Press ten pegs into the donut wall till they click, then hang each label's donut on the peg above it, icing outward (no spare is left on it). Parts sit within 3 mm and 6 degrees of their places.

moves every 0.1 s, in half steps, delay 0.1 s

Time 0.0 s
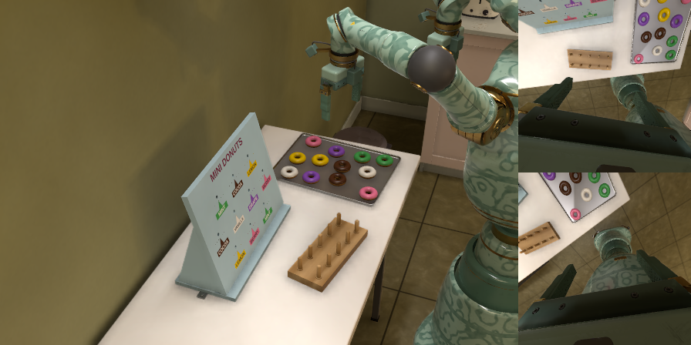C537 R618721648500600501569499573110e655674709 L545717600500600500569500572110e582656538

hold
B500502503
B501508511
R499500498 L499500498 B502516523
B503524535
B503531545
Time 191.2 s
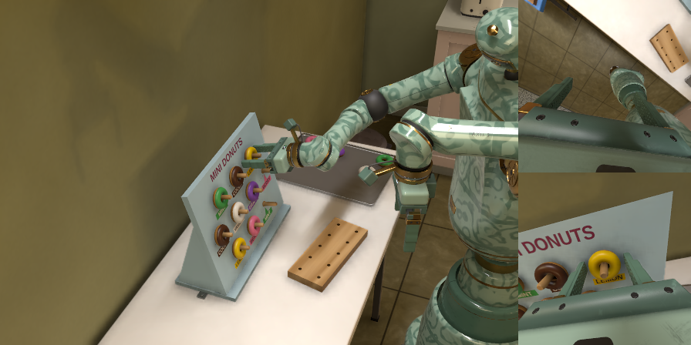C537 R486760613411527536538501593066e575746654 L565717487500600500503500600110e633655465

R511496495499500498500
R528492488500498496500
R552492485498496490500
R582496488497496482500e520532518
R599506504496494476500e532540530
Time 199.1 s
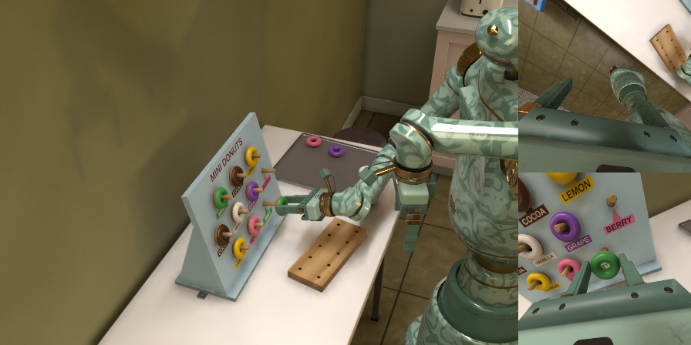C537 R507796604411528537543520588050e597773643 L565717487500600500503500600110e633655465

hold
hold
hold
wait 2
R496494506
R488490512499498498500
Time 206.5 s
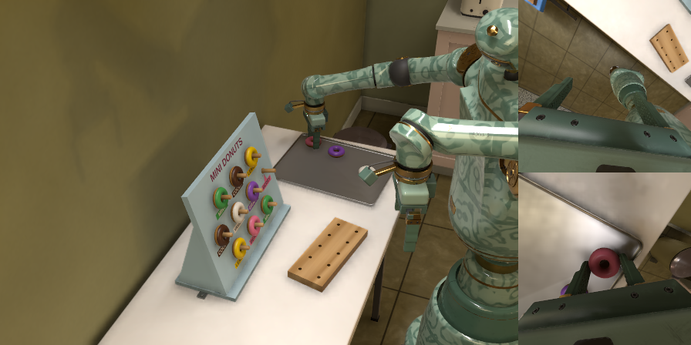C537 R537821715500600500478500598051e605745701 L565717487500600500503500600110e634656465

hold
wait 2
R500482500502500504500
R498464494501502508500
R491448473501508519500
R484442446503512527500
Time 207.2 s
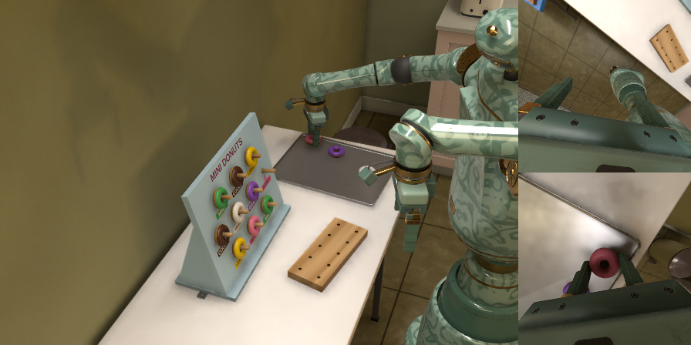C537 R537816714496600501480498598050e610742706 L565717487500600500503500600110e634656465

R482446425502512532500
R480452415502512532500
R478458410500514532500
R476462410501514534500
R478466410503512533500
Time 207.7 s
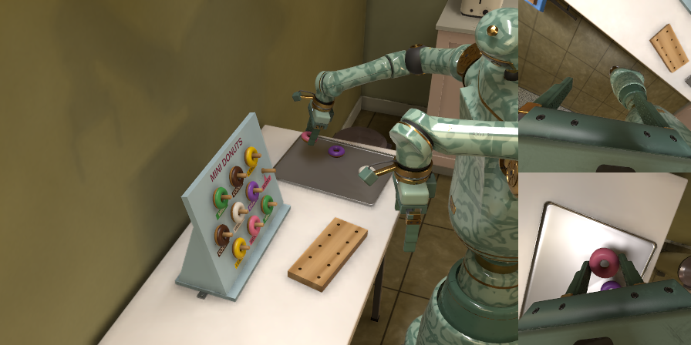C537 R531802693467594506494492599050e619739710 L565717487500600500503500600110e633656465

R477466408503512533500
R477468408503514533500
R478468405501514534500
R478468405501512534500
R479470407503512533500
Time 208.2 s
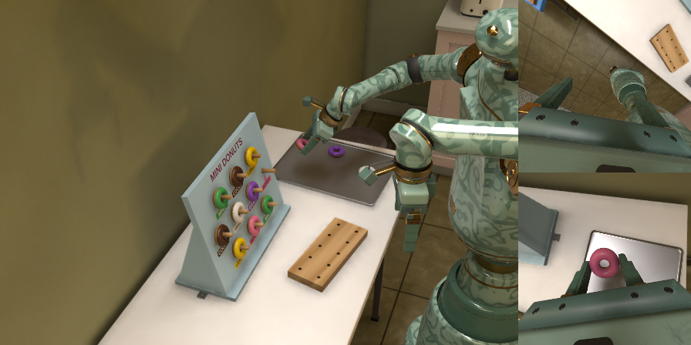C537 R525793668440579513509490599050e615749703 L565717487500600500503500600110e633656465

R479470407503514533500
R476468406503514533500
R476468406503512533500e463554422
R477468408503512533500e465546417
R475468409503512533500e467542410
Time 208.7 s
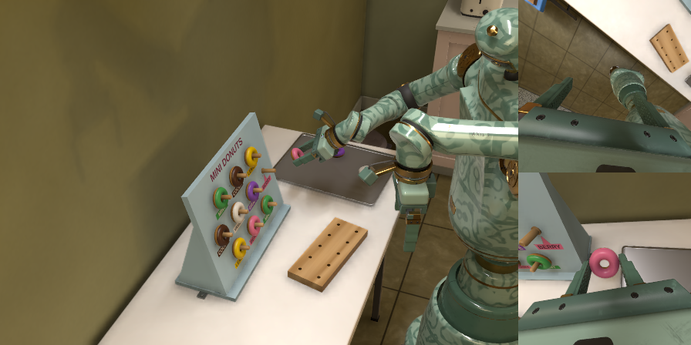C537 R519784642421556524524493597050e605765683 L565717487500600500503500600110e634656465

R473468409503512533500e465534406
R468470414503512533500e463524407
R466474423504512531500e466512412
R467482447504508524500e471500436
R471492471502504514500e478494464
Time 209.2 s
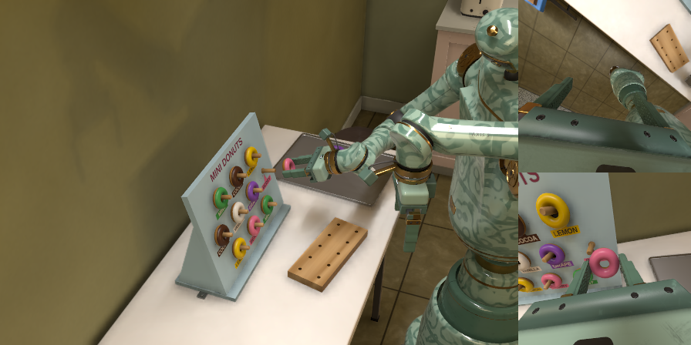C537 R511777620412531535537499593050e596770660 L565717487500600500503500600110e634655465

R484498492500502506500
R496500500
hold
hold
hold
R492500506
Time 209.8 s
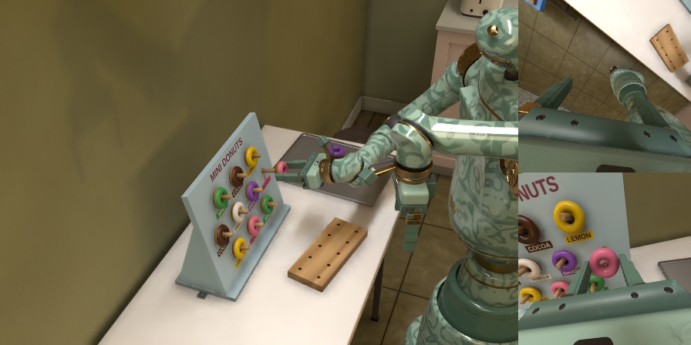C537 R507776618411527537538501592050e595770658 L565717487500600500503500600110e634656465

R482502510
R473506513
R465508515498500501500
R466510516
R469510515
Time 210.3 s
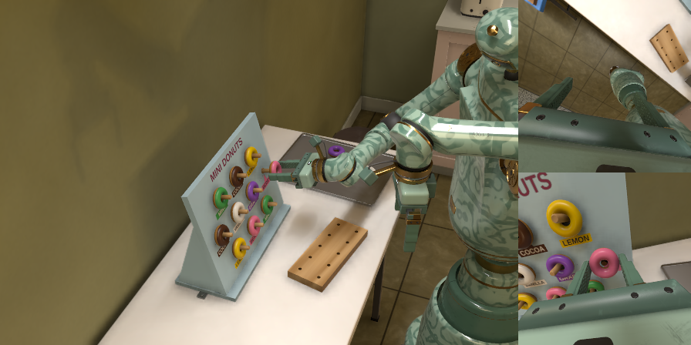C537 R501778620411527537538501592050e592767659 L565717487500600500503500600110e634656465

R476508510e484486504
R483506507
R491502504
hold
hold
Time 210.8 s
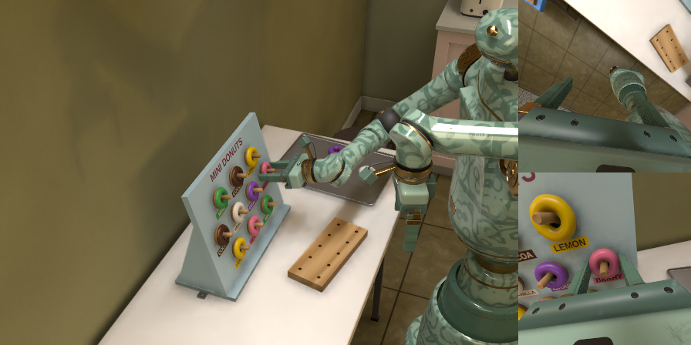C537 R496780622411527536538501592050e590765659 L565717487500600500503500600110e634656465

R501500502
R501500502500500500516
hold
hold
hold
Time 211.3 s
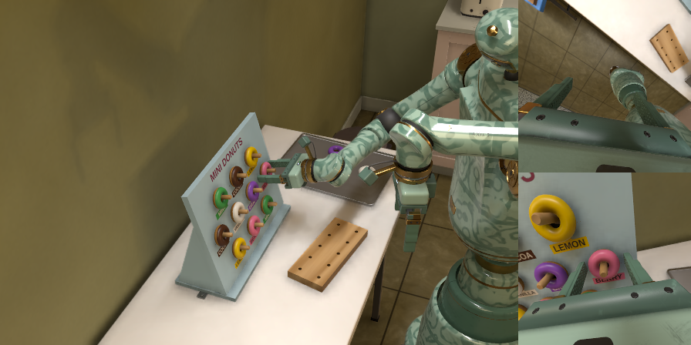C537 R496780623411527536538501593066e590765659 L565717487500600500503500600110e634656465

R502498499
R513496495
R530492488
R552484478
R571478468
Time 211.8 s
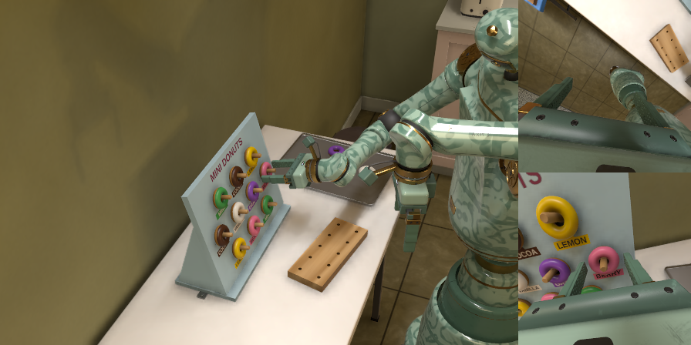C537 R502778620411527536538501593066e593768659 L565717487500600500503500600110e634656465

R582476464e534530488
R585476465502500499500e534528484
R585476465e538530478
R579478467e537530474
R560482473
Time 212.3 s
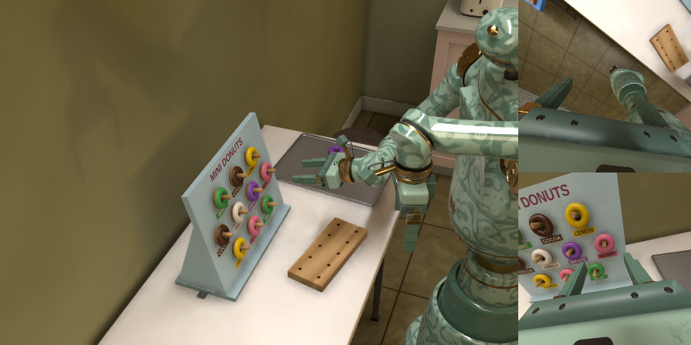C537 R524772611411527536538501593066e603776654 L565717487500600500503500600110e633656465

R539488484
R518494492
hold
hold
hold
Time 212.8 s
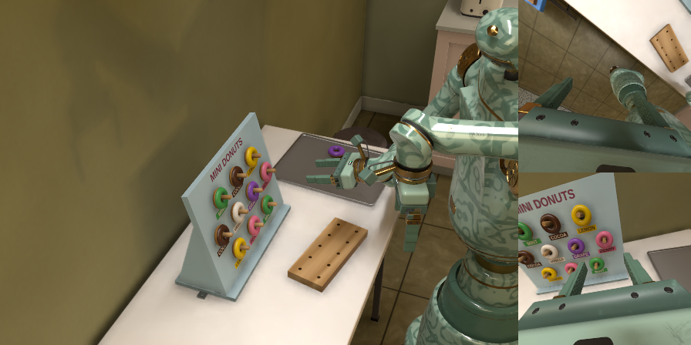C537 R529770609411527537538501592066e605778652 L565717487500600500503500600110e634656465

hold
hold
hold
hold
hold
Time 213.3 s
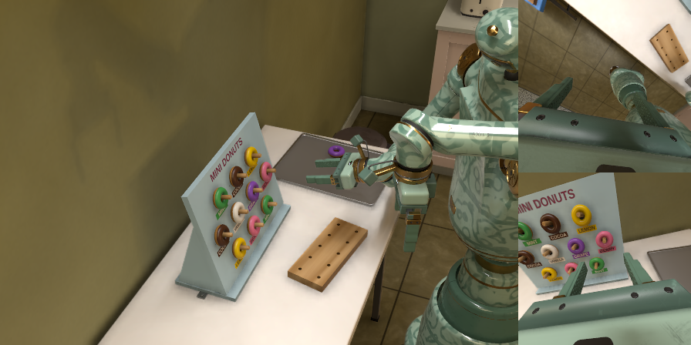C537 R529770609411527537538501592066e605778652 L565717487500600500503500600110e634656465

done
